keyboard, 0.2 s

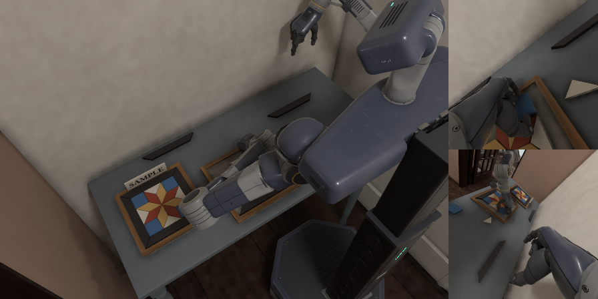R 222 860 1074, 0 100 0, -83 0 -55, 53, tips 15 0 124, 15 93 126, 6 43 74, -10 40 66, -22 39 60. L 28 1103 782, 5 100 3, 51 0 -86, 27, tips 17 -18 107, 16 -76 108, 6 -45 64, -10 -42 57, -22 -41 51. Base. Camera 1133, -6 81 59, 100 8 0

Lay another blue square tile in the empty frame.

R> x1 L> f3 s1 i1 e1 l1 x15
